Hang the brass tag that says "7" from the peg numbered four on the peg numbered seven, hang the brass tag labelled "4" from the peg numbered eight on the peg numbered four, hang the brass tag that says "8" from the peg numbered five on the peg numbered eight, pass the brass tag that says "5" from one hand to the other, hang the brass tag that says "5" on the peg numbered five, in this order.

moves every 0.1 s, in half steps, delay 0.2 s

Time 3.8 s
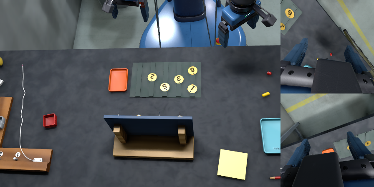C562 R454726430500600497597499475094e448693507 L535726404500600499583501556094e549687481

hold
R500504500 L500504500
R500518500e500518500 L500518500e500518500
R500534500e500536500 L500534500e500536500
R500544500e500544502 L500544500e500544500
R500550500e501542504 L500550500e500542502
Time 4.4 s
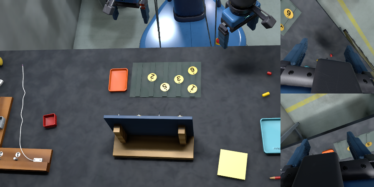C562 R454729430500600497597499475094e448694507 L535729405500600499583501556094e549688482

R500548502e501540504 L500548500e500542502
R500540502e500540500 L500538500e500540500
R500536500e500540500 L500536500e500540500
R500534500e500540498 L500534502e500540500
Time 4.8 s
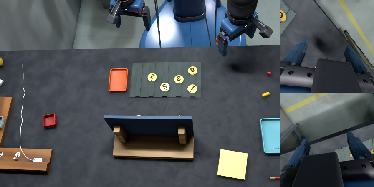C562 R454741430500600497597499475094e448706507 L535741404500600499583501556094e550700482

R500524500e499538496 L500524500e500536498
hold
hold
hold
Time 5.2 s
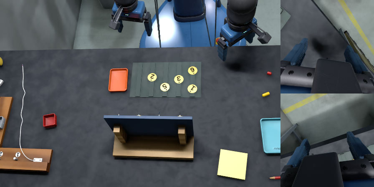C562 R454746430500600497597499475094e448713507 L535746404500600499583501556094e549707481

hold
hold
R504496489496516499500 L497494492498486502500
R509488476490534497500 L495488482495468505500
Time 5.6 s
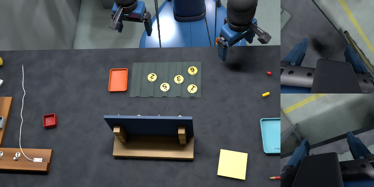C562 R454746430500600497597499475094e448713507 L535746404500600499583501556094e549707481

R513480464486552498500 L494480471489450510500
R518474455481568497500 L491472463488436514500
R519472451477576493500 L490468459488430516500
R519472449476576489500 L490466457488426518500
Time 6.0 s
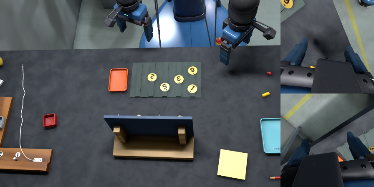C562 R457742422499599487580493441094e449713504 L534742398495599491558510581094e550706479

R519472449476576485500 L490466457491426522500
R521472448475576481500 L490468457491428524500
R521470448474574477500 L490468457494428525500
R521470448474572475500 L490466457494428527500
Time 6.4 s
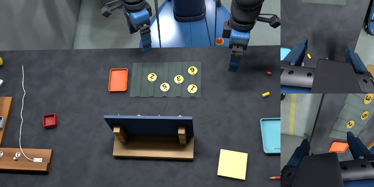C562 R461736411496595470533473410094e450712500 L531734389488597479503522598094e550704476

R519470449474572472500 L490466457494428531500
R519470449473570468500 L490466457497430533500
R521468448472568464500 L492466459499434533500
R521468450474566461500 L493470463499438533500
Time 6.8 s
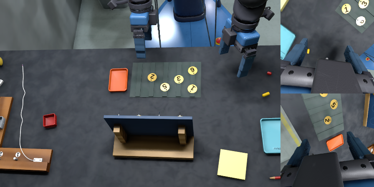C562 R466729399495588453474454415094e452711497 L529727379481592467447519583094e550703472

R521468450474564457500 L494476471498452527500
R521468448473562453500 L495484480499468518500
R521468448473560451500 L497492490499484510500
R521468450472556449500
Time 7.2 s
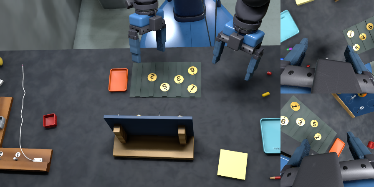C562 R470722388495579439425457450094e454710493 L528722372477588458418506557094e550702470

R519468453474552447500 L500500500500500500500
R519470453476548447500
R515476463480538458500
R511484476486526472500
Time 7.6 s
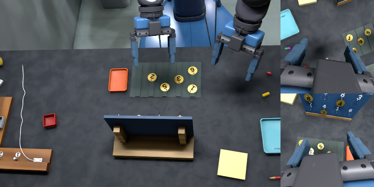C562 R475715376496567426401487493094e455709489 L527721372477588458417505555094e550701470

R506490489492512485500
L500498502
hold
R498500500500500500500
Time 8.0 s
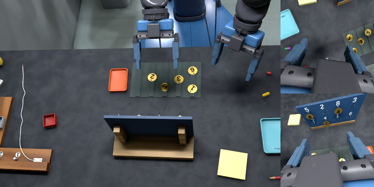C562 R477713373496563422400500506094e456709488 L528721372477588458417505556094e550701470

R500502498500500500460
R501516490500500500460
R501534478500500500460
R501554464502500500500
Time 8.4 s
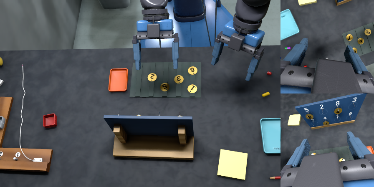C562 R476715372496563422400500506094e456709488 L528721372477588458417505556094e550701470

R501572451502500500460
R500580447502502500500
R500582445
R500580447
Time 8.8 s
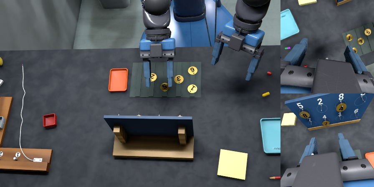C562 R477730362495564423400500506041e457707482 L528721372477588458417505556094e550701470

R501574449
R500550456
R499524464502500500500
R499508480
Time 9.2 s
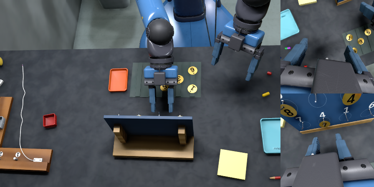C562 R477745351495564423400500507041e459703473 L528721372477588458417505556094e550701470

R499500494500500500500
hold
hold
hold
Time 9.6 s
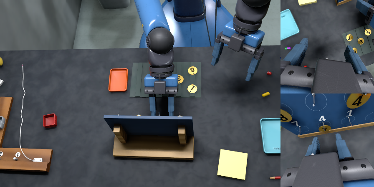C562 R477746348495564424400500507041e459701470 L528721372477588458417505556094e550701470

hold
R500500486
R500500472500498500500
R500498472
R499500482
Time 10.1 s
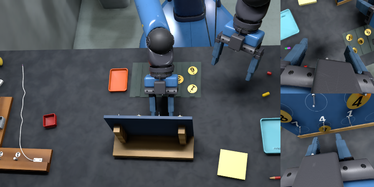C562 R477746346495564424400500507041e460699467 L528721372477588458417505556094e550701470

R499500492
hold
hold
R500500502500500500479
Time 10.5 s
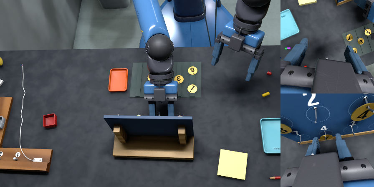C562 R476746342496564424400500506041e460697464 L528721372477588458417505556094e550701470

hold
R500500500
hold
hold
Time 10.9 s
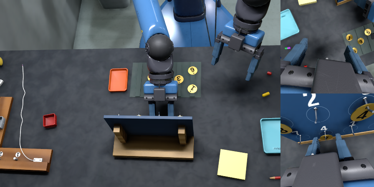C562 R476746342496564424400500506032e460697464 L528721372477588458417505556094e550701470

hold
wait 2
R501498504514502500500
R501498508530502498500
R499498510534500497500
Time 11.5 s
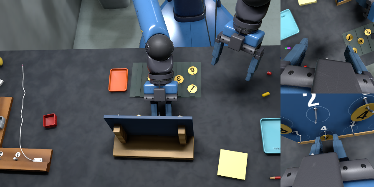C562 R476746343495568426400500507029e460696463 L528721372477588458417505556094e550701470

R499496510532500497500
R501496510520500499500
R501496508
R501494508
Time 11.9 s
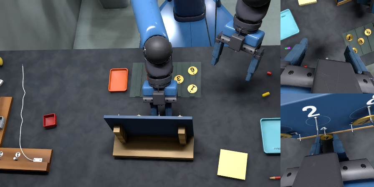C562 R477746345496582443400500507029e461691456 L528721372477588458417505556094e550701470

R499492508500500500500
R499494510
R502494512
R510492515
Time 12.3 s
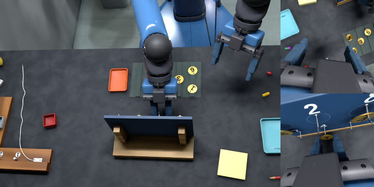C562 R477744347496582443400500507029e461693458 L528721372477588458417505556094e550701470

R523488517
R546492511
R563498501
R555500492
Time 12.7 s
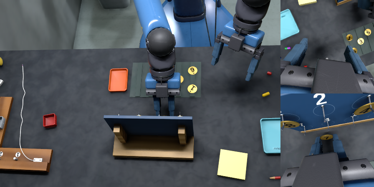C562 R482743350496582443400500507029e463694460 L527721372477588458417505556094e550701470

R539504488
R518506487
R504506489
R497504494
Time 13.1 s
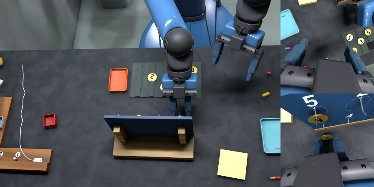C562 R491744347496582443400500507029e467690456 L528721372477588458417505556094e550701470

hold
hold
hold
R502498500
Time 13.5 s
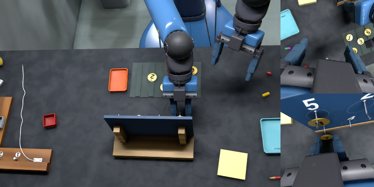C562 R491744346496582443400500507029e467689455 L527721372477588458417505556094e550701470

R502500498
R499500496
R499500496
R499502496
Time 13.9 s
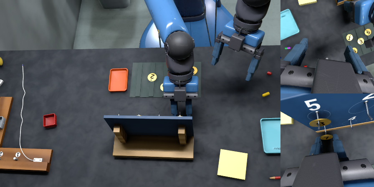C562 R491744346496582443400500507029e468688455 L528721372477588458417505556094e550701470

R499504496
R499504496
R499502494
R499502494498498500500
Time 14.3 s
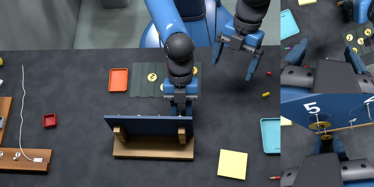C562 R491745345496582443400500507029e468687453 L528721372477588458417505556094e550701470

R499502492492498501500
R499502492482500501500
R501500490474502502500
R499500490470500502500
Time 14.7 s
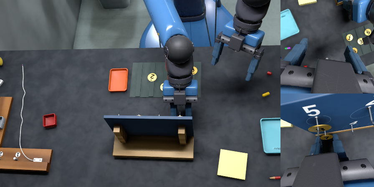C562 R491746343496578438400500506029e468688455 L528721372477588458417505556094e550701470

R499500492470500502500
R502502498482500501500
R502500500
hold
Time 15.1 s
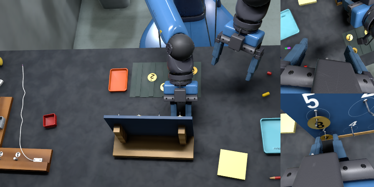C562 R491746341495565424400500507029e467693460 L528721372477588458417505556094e550701470

hold
R500498500500500500513
hold
hold
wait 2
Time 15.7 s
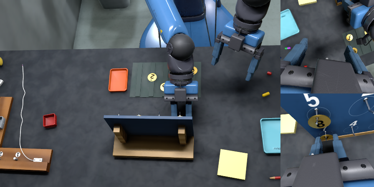C562 R491746341495565424400500506035e467693460 L528721372477588458417505556094e550701470

hold
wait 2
R501500520
R498496541
R476486546
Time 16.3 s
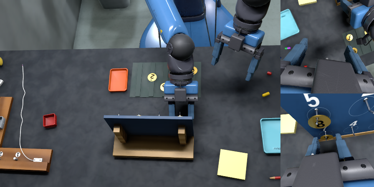C562 R491746343495565424400500506042e467694461 L528721372477588458417505556094e550701470

R451470539
R429456527
R413448515
R406444508
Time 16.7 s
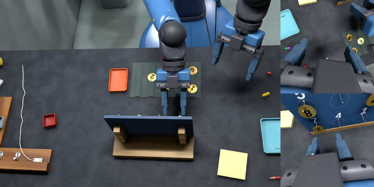C562 R482740351495565424400500506042e461702472 L528721372477588458417505556094e550701470

R414448505498500500500
R440468489
R470490476
R489498481
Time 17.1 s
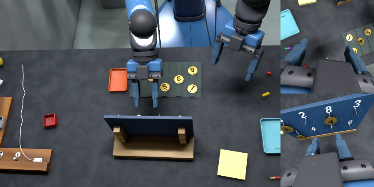C562 R464730351496564423400500506042e454704474 L527721372477588458417505556094e550701470

hold
R500500500
hold
hold
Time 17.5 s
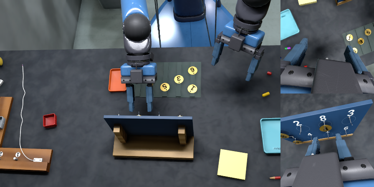C562 R463730349495564423400500506042e454703472 L528721372477588458417505556094e550701470

hold
R498498484
R498498470
R498500472
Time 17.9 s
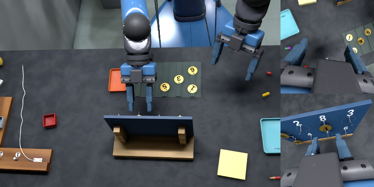C562 R462729348495564423400500506042e454702471 L527721372477588458417505556094e550701470

R497500480
R499498490
hold
hold
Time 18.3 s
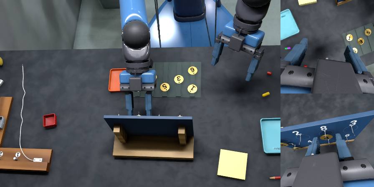C562 R462730343495564423400500506042e454700467 L528721372477588458417505556094e550701470

R500498500500502500479
R500500500
hold
hold
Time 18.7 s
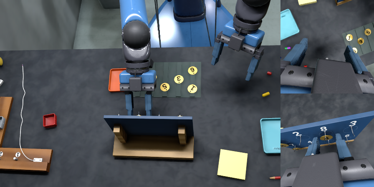C562 R462729343495564423400500507042e454700467 L528721372477588458417505556094e550701470

hold
hold
hold
hold
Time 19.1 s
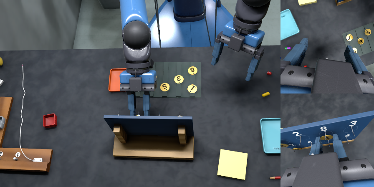C562 R462730343495564423400500507029e454700467 L528721372477588458417505556094e550701470

R501498504514500498500
R501498508530500498500
R501498508534500497500
R499496510532500497500
R499494510520500499500
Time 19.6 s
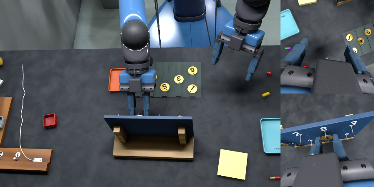C562 R462729344495574433400500507029e455696461 L528721372477588458417505556094e550701470

R501494510
R501494510
R501494510500500500500
R501494508
